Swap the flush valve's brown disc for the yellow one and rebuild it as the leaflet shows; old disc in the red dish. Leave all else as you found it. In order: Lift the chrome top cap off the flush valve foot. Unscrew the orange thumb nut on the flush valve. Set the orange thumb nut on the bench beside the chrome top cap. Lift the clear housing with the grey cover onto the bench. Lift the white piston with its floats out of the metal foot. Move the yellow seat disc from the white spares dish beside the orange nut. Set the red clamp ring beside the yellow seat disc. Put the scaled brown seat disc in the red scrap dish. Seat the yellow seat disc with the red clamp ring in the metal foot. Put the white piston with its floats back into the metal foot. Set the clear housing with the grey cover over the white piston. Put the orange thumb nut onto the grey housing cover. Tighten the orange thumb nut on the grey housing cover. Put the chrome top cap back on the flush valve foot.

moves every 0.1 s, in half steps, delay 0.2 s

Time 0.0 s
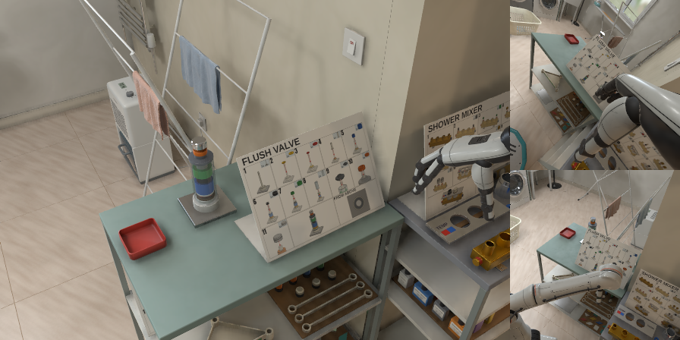C539 R610696460501600500420501560136t521485675i530648677m506649678r482650673l460647646e615658348

hold
R500496500
R500490500e500492500
R500484500e500482500
R500476498e500474498
R500468498e500466498
R498458500e500460500
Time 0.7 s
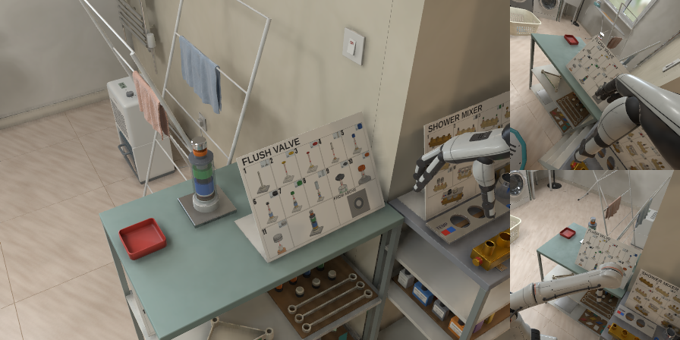C539 R610693460501600500420501560136t521485675i530648677m506649678r482650673l460647646e615656348

R498452500e500458502
R500448500e500460504
R500452500e500460502
R500460500e500460500
R500462500e500460498
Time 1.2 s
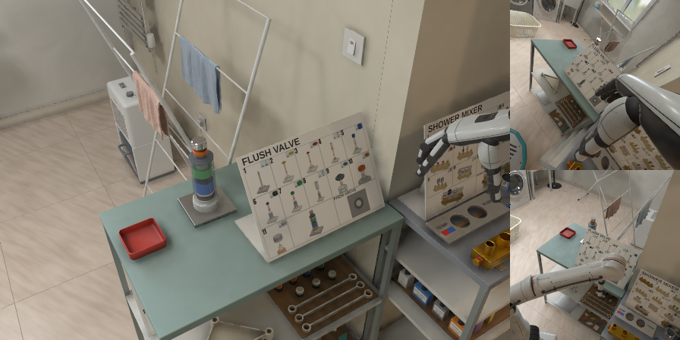C539 R610681460501600500420501560136t521485675i530648677m506649678r482650673l460647646e615646348

R500458500e500460500
R500458498e500460500
R500460498e500460500
R500462500e500460500
R500460500e500460500
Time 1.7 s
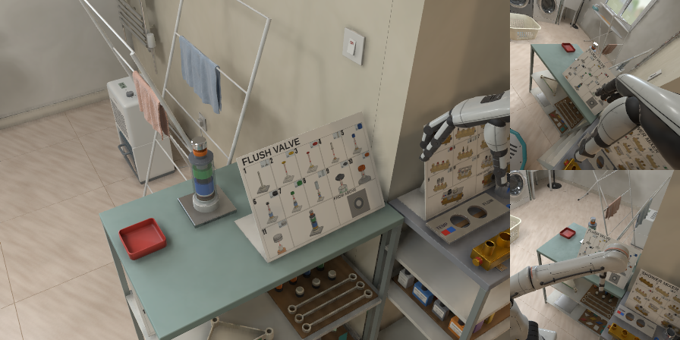C539 R610670460501600500420501560136t521485675i530648677m506649678r482650673l460647646e615635348

R500458500e500460500
R500460500e500460500
R500458500e500460500
R500460500e500460500
R500462498e500460498
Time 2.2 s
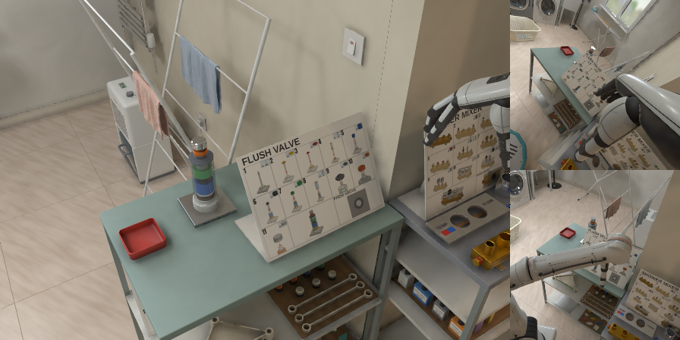C539 R610659460501600500420501560136t521485675i530648677m506649678r482650673l460647646e615624348

R498460498e500460500
R498458500e500460500
R500462500e500460500
R500460500e500460500
R500458500e500460500
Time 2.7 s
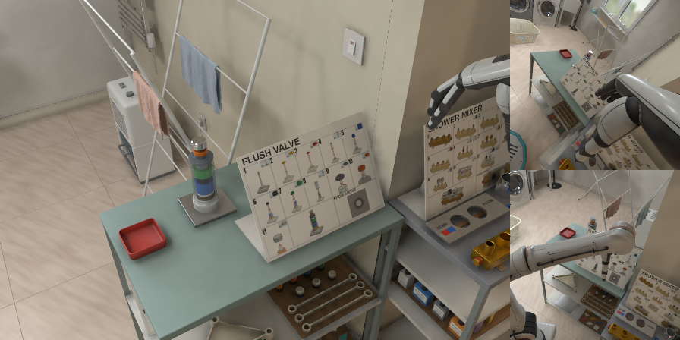C539 R610648460501600500420501560136t521485675i530648677m506649678r482650673l460647646e615613348

R500458500e500460500
R500460498e500460498
R500460498e500460500
R500460500e500460500
R500460500e500460500
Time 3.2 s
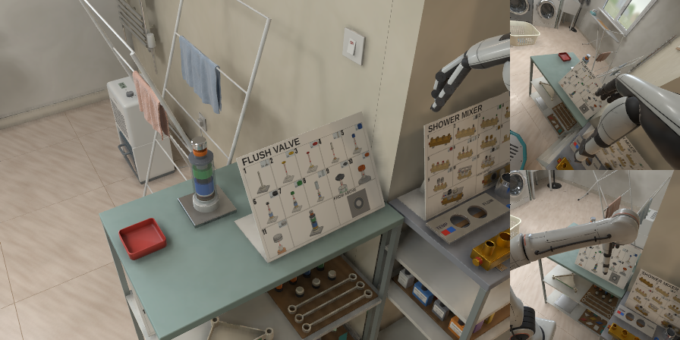C539 R610637460501600500420501560136t521485675i530648677m506649678r482650673l460647646e615602348

R500460500e500460500
R498458500e500458500
R498464500e500458498
R500472498e500460496
R500478498e500470496
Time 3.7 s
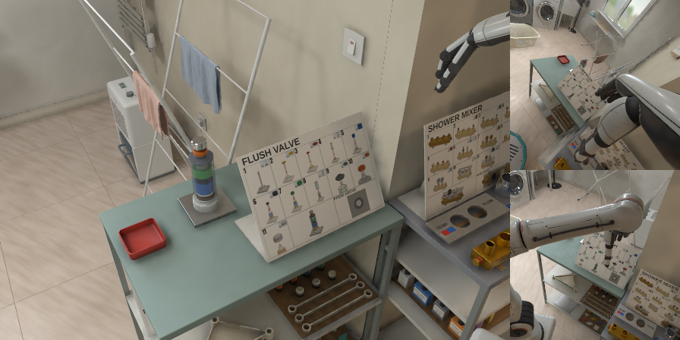C539 R610626460501600500420501560136t521485675i530648677m506649678r482650673l460647646e615590348

R500486498e500484498
hold
R500496500
hold
hold
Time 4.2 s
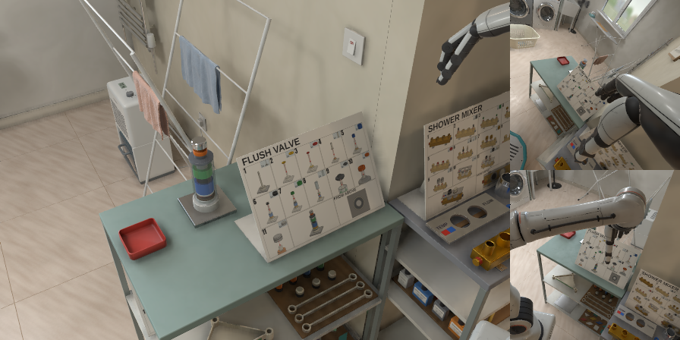C539 R610622460501600500420501560136t521485675i530648677m506649678r482650673l460647646e615584347

hold
B503500498
B512502495
B525504490
B537505484
B547506479
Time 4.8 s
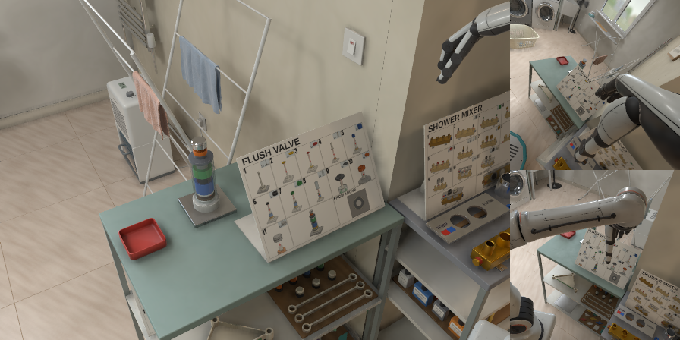C539 R610622461500600500420500561136t521484675i530648677m506649678r482650673l460647646e613584349

B554507476
B560507474
B562507473
B562507473
B562507473
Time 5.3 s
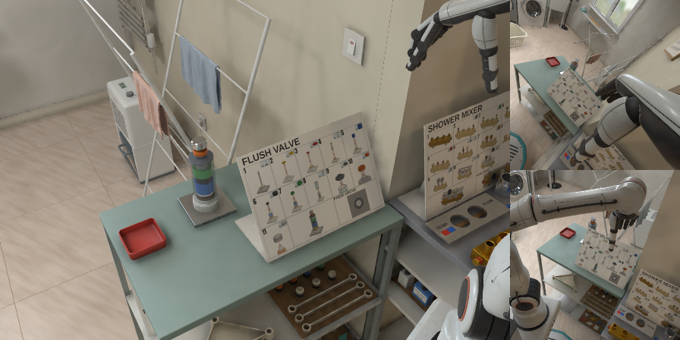C539 R596622476500600500426500567136t521484675i530648677m506649678r482650673l460647646e591584364

B557507475
B551507477
B541505482
B531504486
B518503492
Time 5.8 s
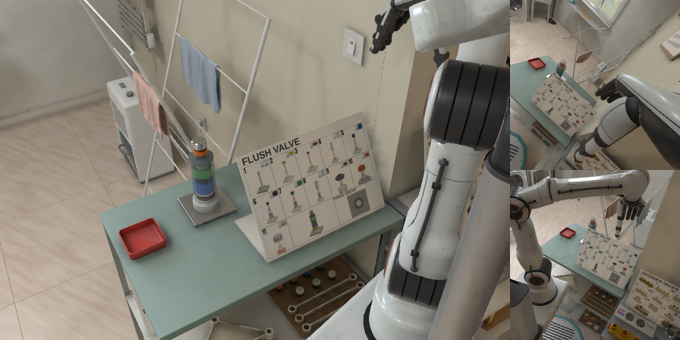C539 R580622496501600499432501574136t521484675i530648677m506649678r482650673l460647646e565584384

B507501497
hold
hold
hold
hold
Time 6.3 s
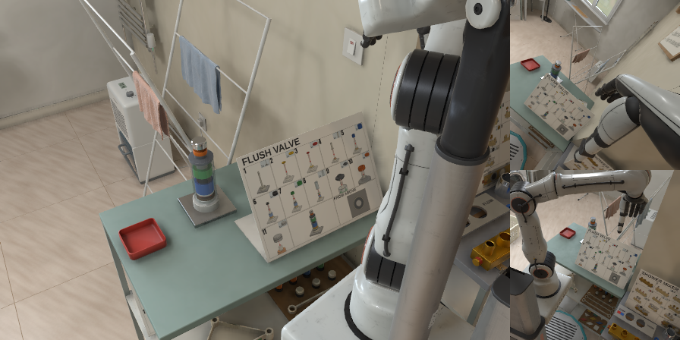C539 R577622501501600500434501576136t521484675i530648677m506649678r482650673l460647646e558584391

hold
Ri501500500m501500500r500485502l500497502
Ri503500500m502500500r501441491l502469509
Ri503500500m503500500r502417458l509424494
Rr503431425l510415454
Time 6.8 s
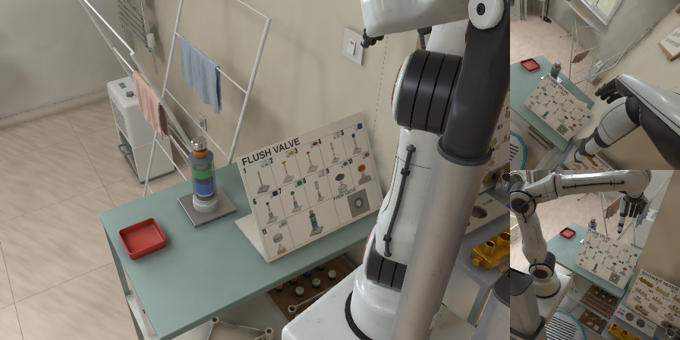C539 R577622501501600500434501576136t521485675i531648677m506649678r482639674l460644647e558584391

Rr502470436l506447436
Rr501495467l501487453
Ri501500500r501500492l500501479
Ri501498501r501500497l501501493
R488506503500504500500t500506501i500491501m500494500l501501495
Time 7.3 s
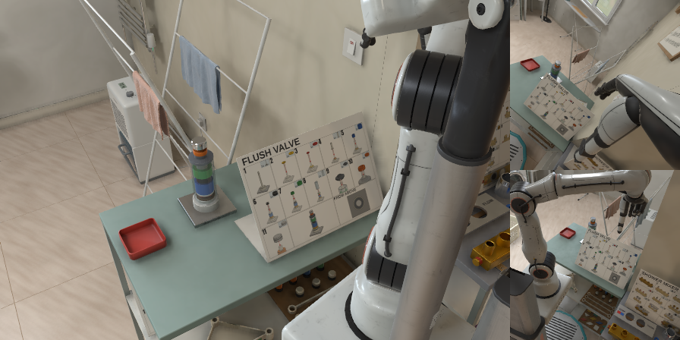C539 R577622501501600500435501576136t521484675i533648677m509649678r485557596l469555591e558584391

R468516506500508500500t500511502i500486501m500488500
R445528510500512500500t500512501i500488500m500488500
R427538513500518500500t500512500i500490499m500488500
R415544518502522500500t500510500i500489500m500488500
R407548519502524500500t500511500i500488500m500488500
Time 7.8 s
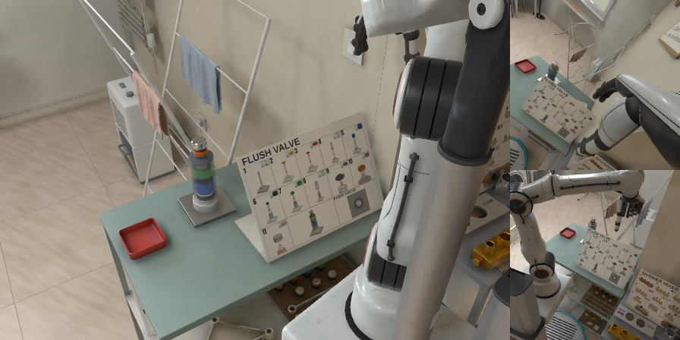C539 R569627503501600499440502580117t521497677i534633678m509637678r486557594l470556585e558584387

R405550519504524502500t500512500i500487500m500488500
R405550519504524502500t500510500i500488500m500488500
R407550519504524502500t500510500i500488500m500488500
R405552521504524502500t500510500i500488500m500488500
R405552521504524502500t500510500i500495500m500488500
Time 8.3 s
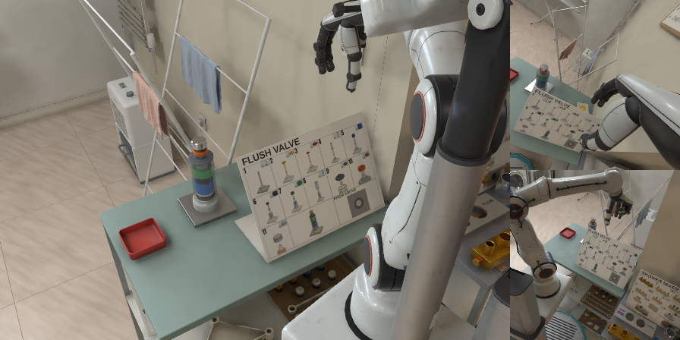C539 R544640509501600498460502592080t522514677i533613678m509617678r486557594l470556585e562586379

R403552519502522502500t500510500i500496500m500495500
R403550519502522504500t500498500i500499500m501500500
R405552521502524504500t500507499i500493499m500496499r500500498l501500499
R405552521502524502500t500502500i500499500m500497500r499500500l501500500
R405552521502524502500t500505500
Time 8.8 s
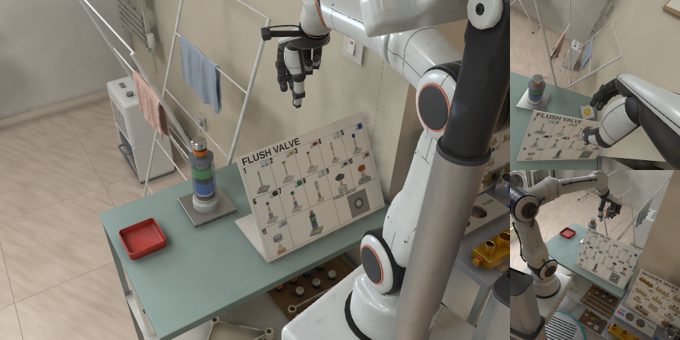C539 R518654515501600498482502598060t521524677i533604678m509606678r486557594l470556585e567584387

R407550519502524502500t500508499i500498500m500496499r500500499l500500499
R405552519502524502500t500502500i500501500m500501500r500500501l500500501
R403552521502522500500m500501500
R405552521502522500500r500500501l500500501
R407550519502524502500
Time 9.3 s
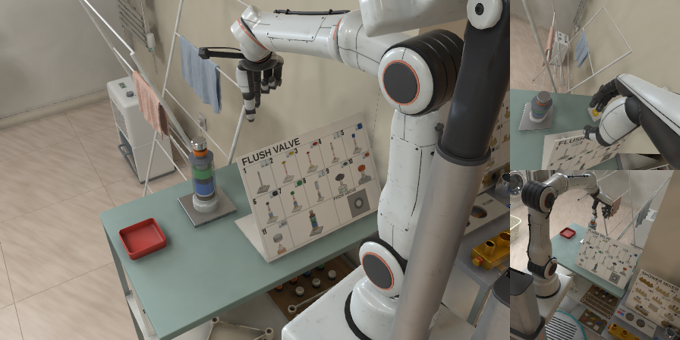C539 R492668521500600499505501600049t522532676i534602678m509602677r486557594l470556585e558584405

R407552519502524502500t500499500
R413550518502522502500
R417546518500520502500
R429538513500518502500
R445530510502514502500
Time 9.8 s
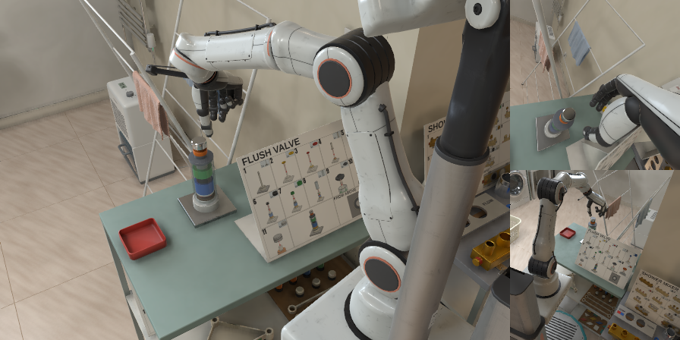C539 R467683527501600500527500596052t521530677i534603678m509603678r486557594l469556585e537590423

R466518506502508502500
hold
hold
hold
hold
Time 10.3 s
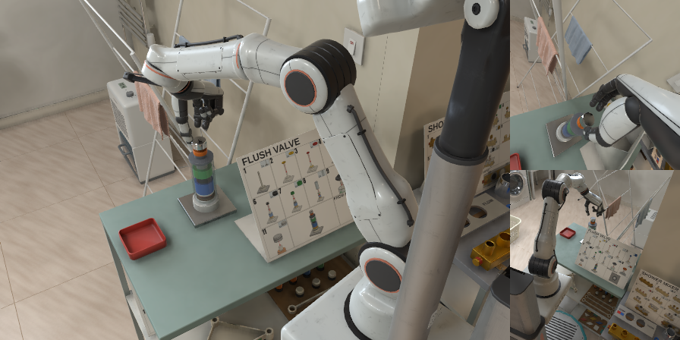C539 R456689529500600500536500593052t521530677i534603678m509603678r486557594l469556585e525598431

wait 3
R504496498
hold
R504496500
hold
hold
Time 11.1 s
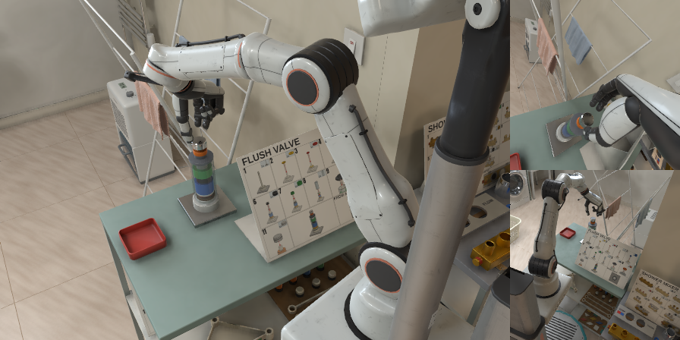C539 R457688529500600500536500593052t521530677i534603678m509603678r486557594l469556585e526598430

R508514501
R510528503
R508534503
R504528502
R504524500
R504516498
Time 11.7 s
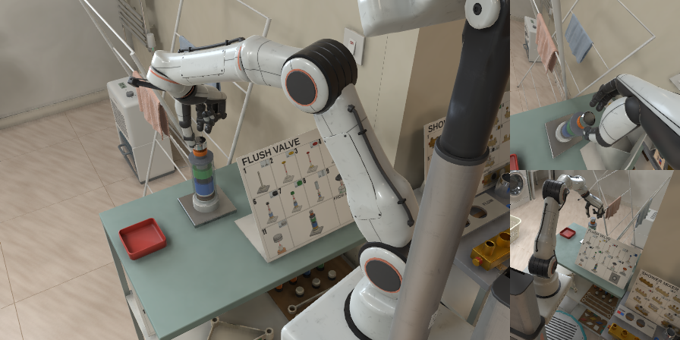C539 R458693530500600500535500593052t521530677i534603678m509603678r486557594l469556585e525598431

R502508500
hold
hold
Rt500503500i500498500m500498500
Rt500509500i500492500m500492500
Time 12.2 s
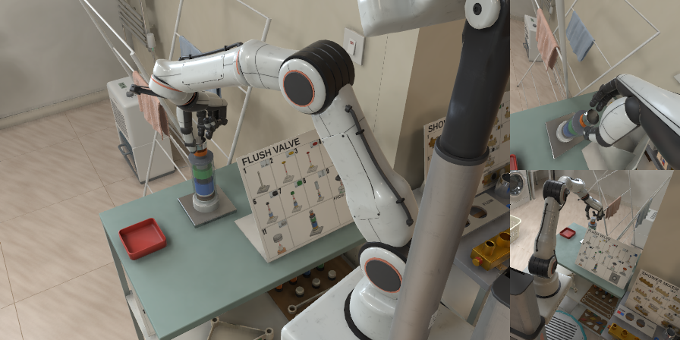C539 R458697530500600500536500593052t521530677i534603678m509603678r486557594l469556585e524599432

Rt500512500i500488500m500489500
Rt500502500i500497500m500498500
Rt501506498i500500499m500500499r500500498l501500498
Rt502519495i499495498m500495497r500500496l501500496
Rt503531490i498487496m499488495r500500496
Rt503531490m499489496r500500496l501501496
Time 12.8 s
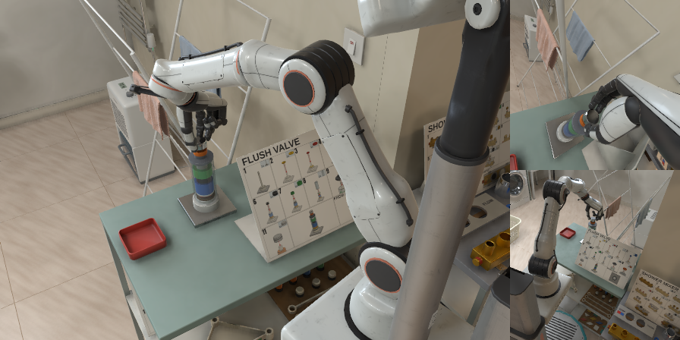C539 R458697530500600500536500593039t521536677i534596678m509596677r486557594l470556585e525599432

Rt503532490i498485496m499487496r500500496l501501496
R504496502m500487496r500500496
Rr500501496l500501497
Rt503532489r500501496l500501497
R504498502r500501496l500501497
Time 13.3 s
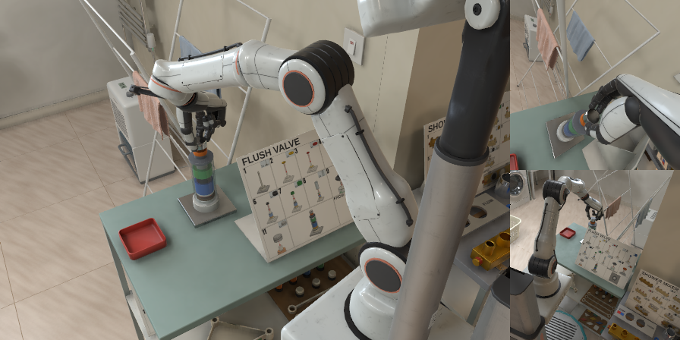C539 R458697529500600500536500593033t522539676i533594677m508593676r486557587l470557578e524599432

Rr499501496l500501497
hold
Rr499502498l500501498
hold
hold
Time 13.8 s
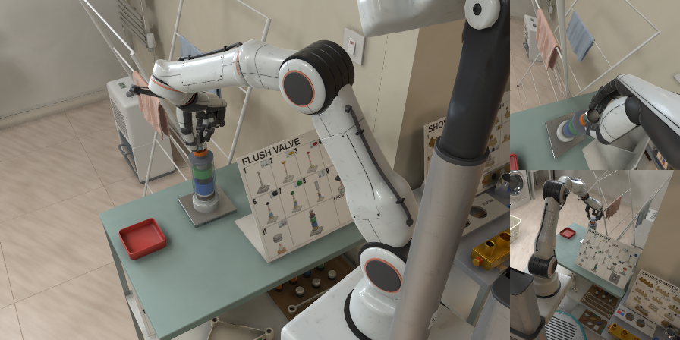C539 R458697529500600500536500593033t522539676i533594677m509593676r486558581l469559573e524599432

R504494502r500502499
R504488502
R504484502
R504482502
R504482500
R504488502
R502488500t501525493i499488497m500490497r500501499
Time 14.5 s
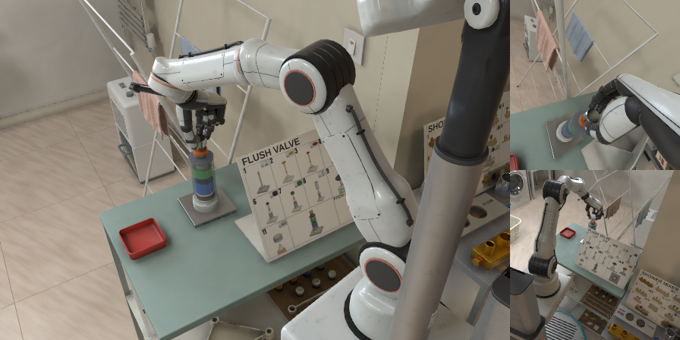C539 R458695529500600500536500593033t522540676i533594677m509593677r486561579l469559572e525598432

R502488498t501521494i499490497m500492497
Rm500491497
hold
R502498500
hold
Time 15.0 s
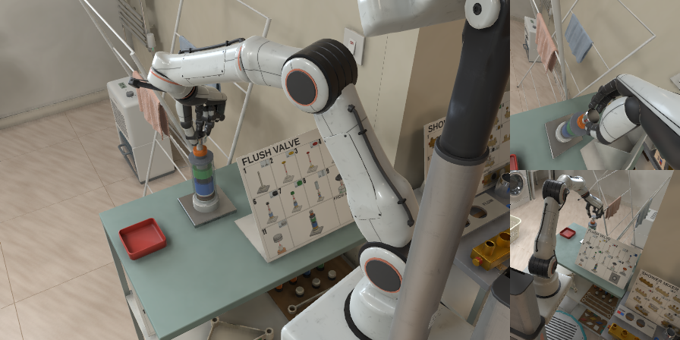C539 R458693530500600500536500593033t521540676i534594677m509594677r486561579l469559572e526598431

R502496500
R494490498
R480482499500502500500
R454484499
R432492499500502500500t503523494i498489497m500489496
R414502498500504500500t503526492i498487496m499488495
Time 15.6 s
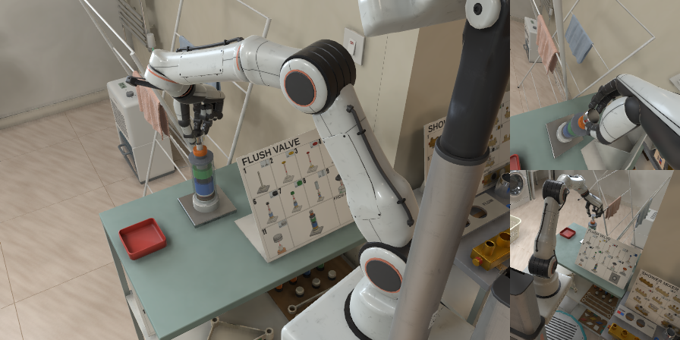C539 R456691530500600500536500593033t521540676i534594677m509594677r486561579l469559572e524599432

R408510499t504529491i498485496m499486495
R412530498500502500500t504531490m499486494
R422550500500504500500i498485496
R438572500500504502500
R452586499500502504500
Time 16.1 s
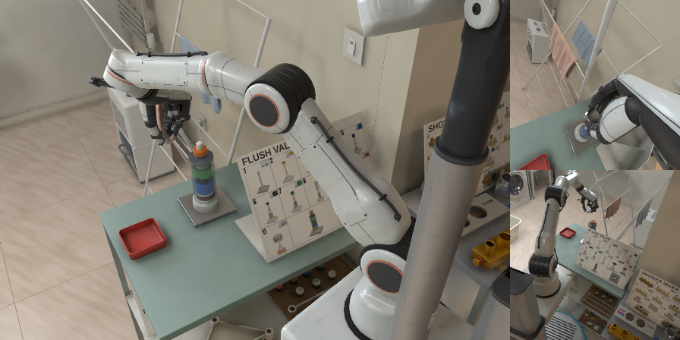C539 R433693530501600500539500592033t521540676i534594677m508594677r486561579l469559572e508614438

R468594500500502504500
R476596500502504502500
R484598501502504502500
R488598501500504502500
R494598500500504502500
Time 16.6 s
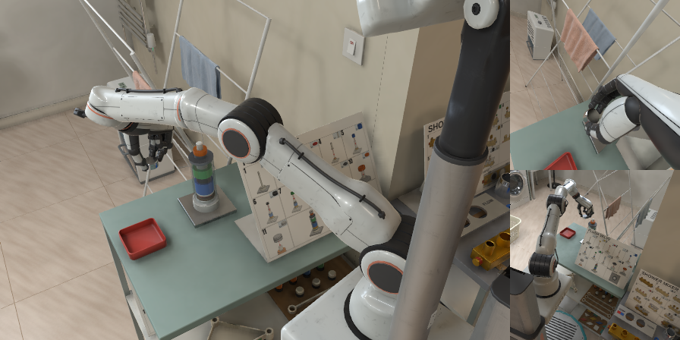C539 R420717530501600500543500590032t521540676i534594677m508594677r486561579l469559572e495633442

R496598500
R498590500502504502500
R500578500
R502558500500502502500
R502538502
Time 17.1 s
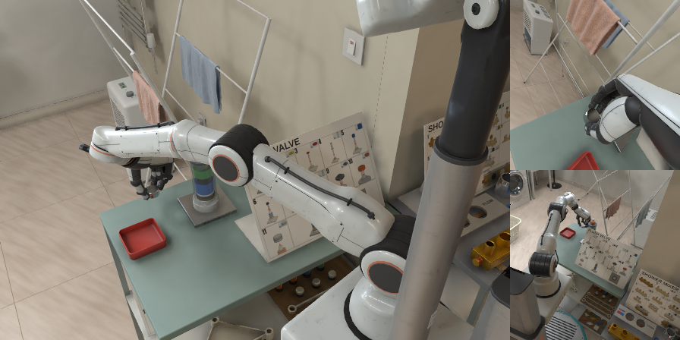C539 R417744530501600500546500589032t521540676i534594677m508594677r486561579l469559572e490649445

R504524502
R504514500t503524493i498488497m500489496
Rt503521494i498489497m500491497
R502500500
hold
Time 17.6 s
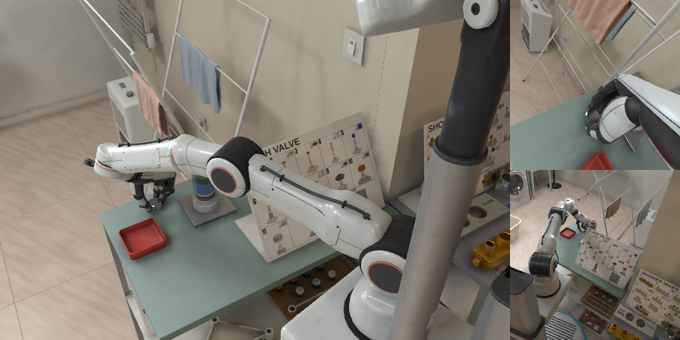C539 R417755530500600500547500588033t521540676i534594677m508594677r486561579l469559572e489656446

hold
Rt502516496i499492498m500493498
Rt501505499i500497499m500498499
Rt500499500i500501500m500501500
R504496500t500499500i500501500m500501500
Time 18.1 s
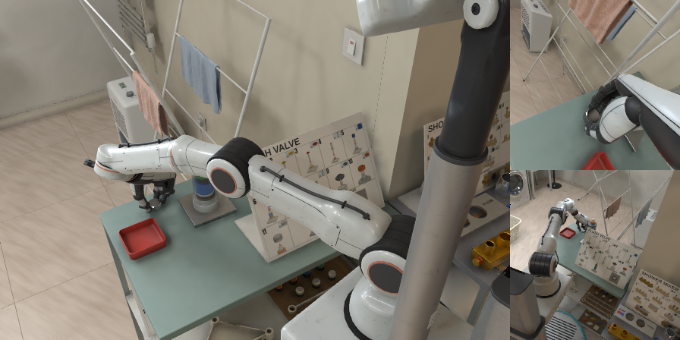C539 R417755530500600500547500588033t522540676i533594677m508594677r486561579l469559572e489656446

Rt500499500i500502500m500502500
Rt500498500i500502500m500502500
Rt500496500i500504500m500504500
Rm500503500r500500501l500500501
Rt500497500i500501500r500498506l501498505
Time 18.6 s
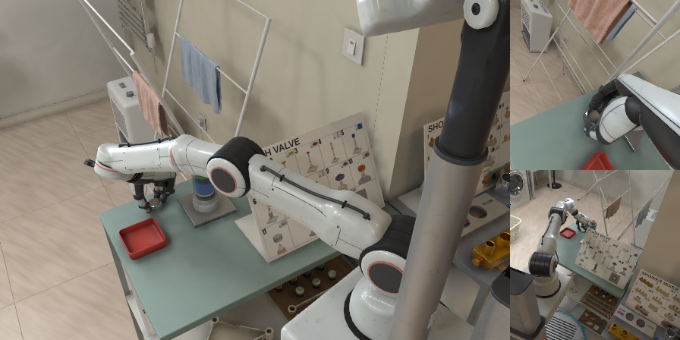C539 R417755530500600500547500589039t522537676i534597677m508597677r486561579l469559572e489656446

Rt500498500i500501500m500502500r500498505l500498504
Rr500497509l501497507
Rm500501501r500500505l500499505
Rr499500505l501500504
Rr500500503l501500502
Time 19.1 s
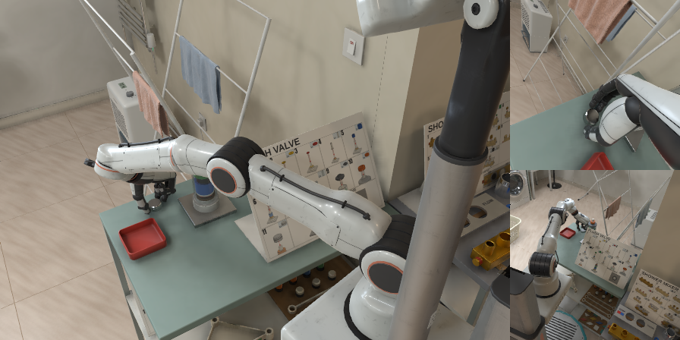C539 R417755530500600500547500589047t521533676i534600677m509601677r486559586l469557577e489656446

Ri500500501r500500503l501500502
R502494500r500500502l500500502
R502478500r500499502l500500502
R502458498500502500500
R504432498500508500500r500499501l501499501
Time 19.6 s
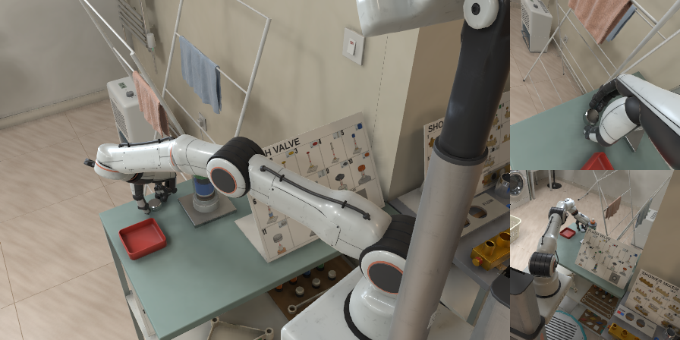C539 R417755530500600500547500588047t521533676i534601678m509601678r486559592l470556583e489656446

R506410500500514500500
R512394499500520500500
R516390499500522500500
R524388498498522500500
R532392500498522498500
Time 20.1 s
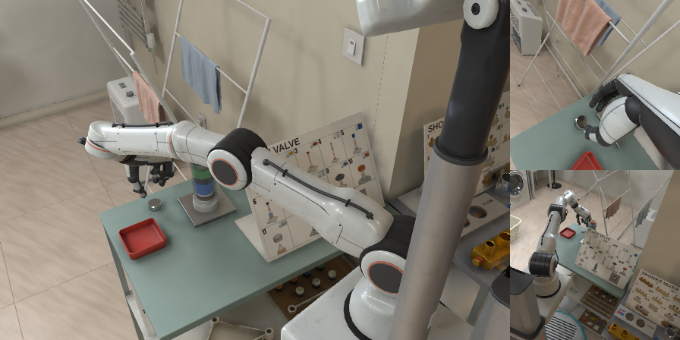C539 R418736530500600501555500584047t521533676i534601678m509601678r486557594l470555584e490649445

R542394501498522498500
R552400498498522498500
R566404497498522498500
R578416496498522498500
R592426499500522498500
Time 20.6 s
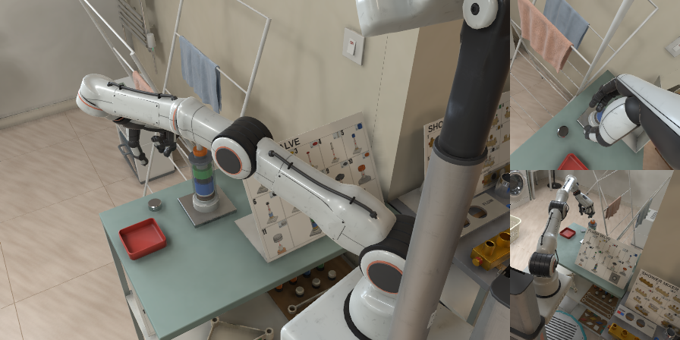C539 R426707531499600501571500570047t521533676i534601678m509601678r486557594l470555584e493642445

R598440499500522498500
R596452499498522498500
R584468500498518496500
R562492502498514496500
R540512499500510498500
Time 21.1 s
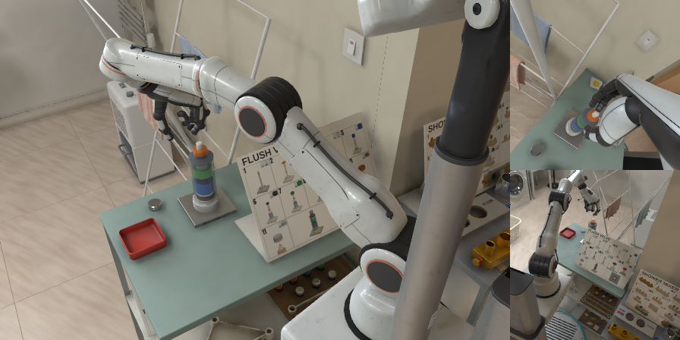C539 R448689530498600501584501554047t521533676i534601678m509601678r486557594l470555584e506620443

R520514499
hold
hold
hold
hold
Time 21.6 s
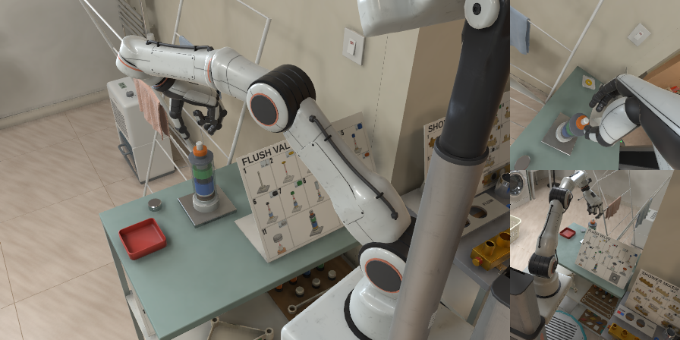C539 R458689530499600501588500548047t521533676i534601678m509601678r486557594l470555584e510615443

R504516498
R506536498
R506550498
R504550500
R502540500
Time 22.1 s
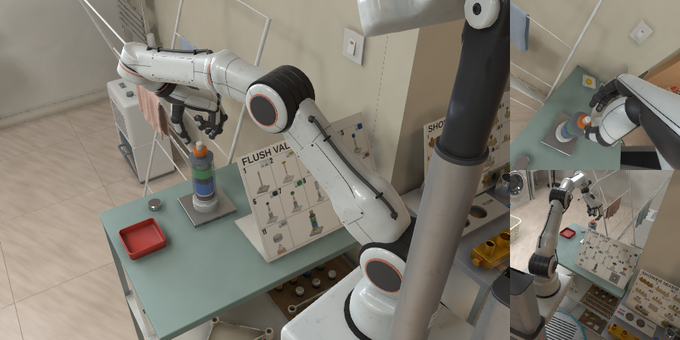C539 R458694530500600500588500548047t521533676i534601678m509601678r486557594l470555584e510615443

R502524498500500500500
R504516498
R502512500
R502506500
hold
